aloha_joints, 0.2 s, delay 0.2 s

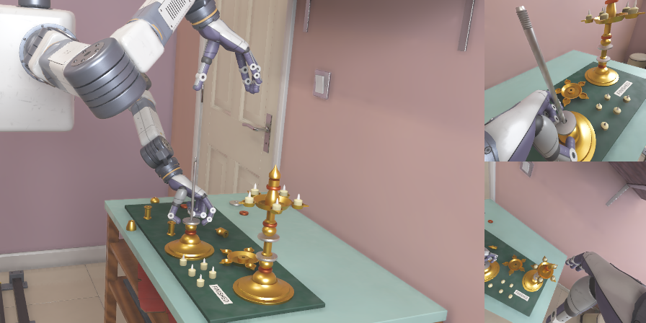R joints 61 87 -23 132 -91 93 -136, 392 -343 1294, 0 0 -100, 100 0 0, 96, tips 15 -12 123, 21 106 124, 4 106 125, -13 107 122, -28 104 102. L joints 68 22 -114 103 13 -40 112, 437 -79 887, -15 -41 -90, -94 34 0, 35, tips 15 -12 110, 15 -81 112, 6 -44 73, -10 -40 64, -22 -39 58. Torso joints 824. Base. Camera -83 -1474 1440, 41 88 -24, 91 -40 8
[1.189, 0.388, -1.992, 1.805, 0.232, -0.699, 1.948, 0.37, 0.015, -0.012, 0.110, 0.015, -0.081, 0.112, 0.006, -0.044, 0.073, -0.010, -0.040, 0.064, -0.022, -0.039, 0.058, 1.063, 1.516, -0.393, 2.312, -1.590, 1.623, -2.379, 1.00, 0.015, -0.012, 0.123, 0.021, 0.106, 0.124, 0.004, 0.106, 0.125, -0.013, 0.107, 0.122, -0.028, 0.104, 0.102, 0.824, 0.000, 0.000, 0.000]

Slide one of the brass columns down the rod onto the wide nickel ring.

[1.208, 0.415, -1.994, 1.824, 0.246, -0.689, 1.937, 0.37, 0.015, -0.012, 0.110, 0.015, -0.081, 0.112, 0.006, -0.044, 0.074, -0.010, -0.040, 0.066, -0.021, -0.039, 0.060, 1.065, 1.513, -0.393, 2.313, -1.592, 1.626, -2.378, 1.00, 0.015, -0.012, 0.123, 0.021, 0.106, 0.124, 0.004, 0.106, 0.125, -0.013, 0.107, 0.122, -0.028, 0.104, 0.102, 0.825, 0.000, 0.000, 0.000]
